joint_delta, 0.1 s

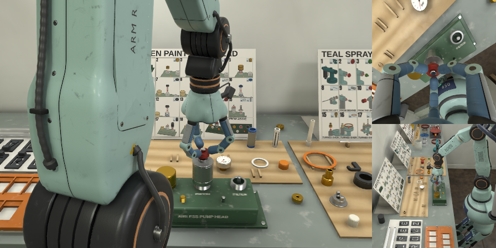R joints 21 2 130 4 40 137, 309 -120 136, 1 -1 -100, -94 -33 -1, 23, tips 0 -21 133, 15 8 133, -17 10 133. Torso joints 280. Base. Camera -276 -92 501, 89 2 -45, 2 -100 0

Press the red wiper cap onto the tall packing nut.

R499513507502479499485t500507496i492496495m511494492
